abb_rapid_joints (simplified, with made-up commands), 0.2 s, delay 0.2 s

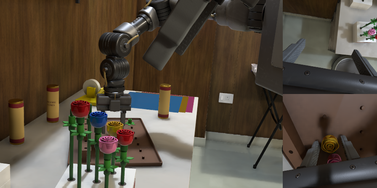R joints 93 58 -124 97 -59 -2 40, 465 -462 38, -1 0 -100, -100 2 1, 50. L joints -30 128 49 122 -56 15 134, 509 312 409, 45 -22 -87, -45 -89 0, 110. Torso joints 782. Base. Camera 617 683 451, -20 -95 -24, -98 19 6
T_ROB_R: MoveAbsJ [93.3,57.8,-123.5,97.0,-59.4,-1.5,39.6], v10, fine, tool0;
T_ROB_R: g_MoveTo 50.4;
T_ROB_L: MoveAbsJ [-29.6,128.1,49.5,122.1,-56.4,15.1,134.1], v10, fine, tool0;
T_ROB_L: g_MoveTo 110.0;
Set_torso [782.4];
Set_base [0.0,0.0,0.0];

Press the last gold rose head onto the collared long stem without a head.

T_ROB_R: MoveAbsJ [93.0,57.7,-123.6,96.8,-59.0,-1.6,38.9], v10, fine, tool0;
T_ROB_R: g_MoveTo 10.4;
